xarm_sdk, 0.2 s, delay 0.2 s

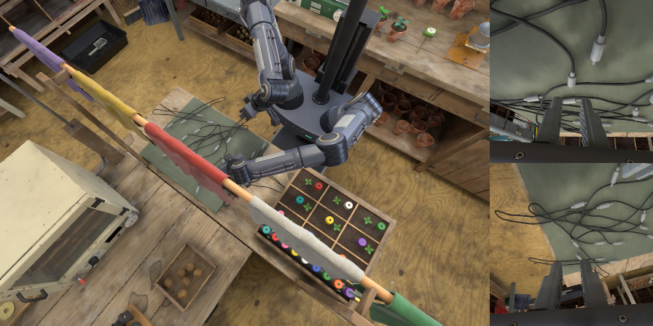R 382 -169 248, 8 -50 -86, 98 -9 15, 20. L 537 -165 78, -23 -60 -77, 94 -35 0, 19. Base. Camera 780 176 1018, -27 -26 -92, -59 80 -5
right.set_servo_cartesian([382.0, -168.6, 247.7, 170.1, 29.2, 79.6])
right.set_gripper_position(152)
left.set_servo_cartesian([537.2, -164.6, 77.8, -179.7, 40.1, 69.8])
left.set_gripper_position(149)
base.move(0.0, 0.0, 0.0)

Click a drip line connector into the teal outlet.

right.set_servo_cartesian([382.0, -168.8, 248.0, 170.1, 29.2, 79.6])
left.set_servo_cartesian([533.4, -175.9, 60.6, -179.9, 40.0, 69.6])
